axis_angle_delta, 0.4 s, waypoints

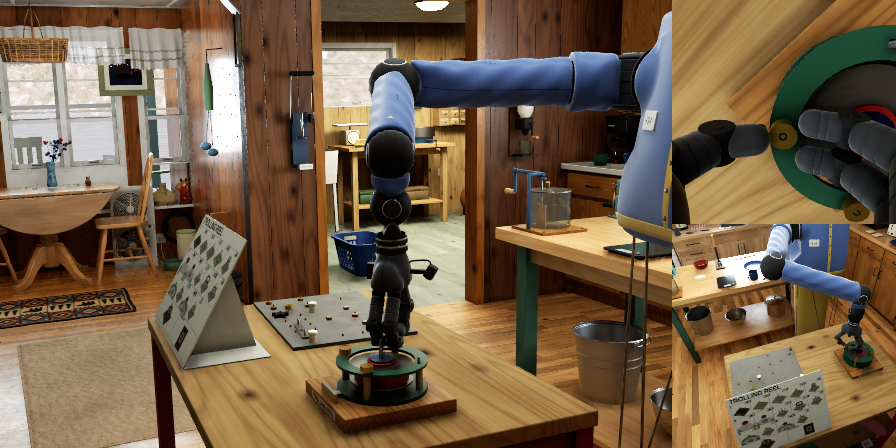R 722 47 935, -2 -3 -100, 53 85 -3, 20, tips 0 -22 159, 15 20 160, -15 20 160. Base. Camera 1013 1394 1396, -13 -98 -17, -99 14 -3

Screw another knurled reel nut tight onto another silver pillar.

position: 0.0 0.0 -0.1; rotation: -0.01 -0.01 1.00 48.5; gripper: 1.9; thumb: 0.0 0.0 -0.1; index: 0.0 -0.1 0.0; middle: 0.0 0.0 0.0
base: 0.0 0.0 0.0
